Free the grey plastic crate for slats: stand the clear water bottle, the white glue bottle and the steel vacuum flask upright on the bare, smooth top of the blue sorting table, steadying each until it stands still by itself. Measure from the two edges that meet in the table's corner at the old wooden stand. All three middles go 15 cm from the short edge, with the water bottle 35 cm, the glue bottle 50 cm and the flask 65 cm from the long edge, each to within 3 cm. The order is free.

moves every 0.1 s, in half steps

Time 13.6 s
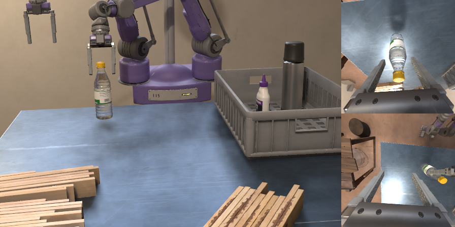C517 R379566699500600500600500508080e438513783 L433596696503591458600500508075e511520786

L533408514
L555412509500500500479
L576426501
L593444493
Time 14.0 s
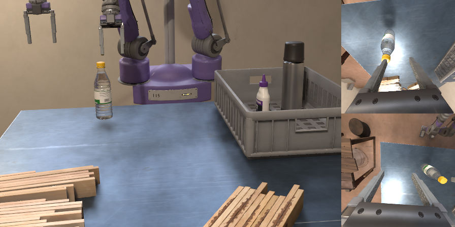C517 R379566699500600500600500508080e438513783 L446576697503591458600500508057e520514792

L601460488
L605470485
L607480481
L609486480
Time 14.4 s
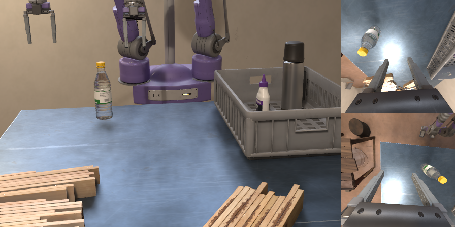C517 R379566699500600500600500508080e438513783 L469571694503591458600501508054e532509799

L609492480
L610496478
L608502477
L608504477
